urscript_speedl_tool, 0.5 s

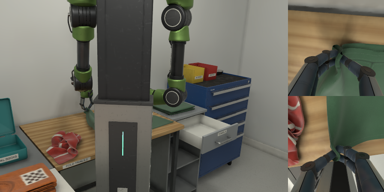R -210 595 1385, -4 100 -3, 85 5 53, 0, tips 0 -8 145, 12 7 147, -12 7 146. L -393 639 1785, -5 100 -4, 78 7 62, 1, tips 0 14 145, 12 -3 146, -12 -4 146. Base. Camera 1497, 1 28 96, 100 -3 0

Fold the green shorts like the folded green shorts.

speedl(in_tool([0.005, 0.048, -0.078, 0.06, -0.02, -0.02]), a=5) # right
rq_move(255) # right
set_thumb([0.000, 0.000, 0.000]) # right
set_index([0.000, 0.000, 0.000]) # right
set_middle([0.000, 0.000, 0.000]) # right
speedl(in_tool([0.001, 0.021, -0.033, 0.06, -0.01, 0.00]), a=5) # left
rq_move(255) # left
set_thumb([0.000, 0.000, 0.000]) # left
set_index([0.000, 0.000, 0.000]) # left
set_middle([0.000, 0.000, 0.000]) # left
set_base([0.000, 0.000, 0.000])
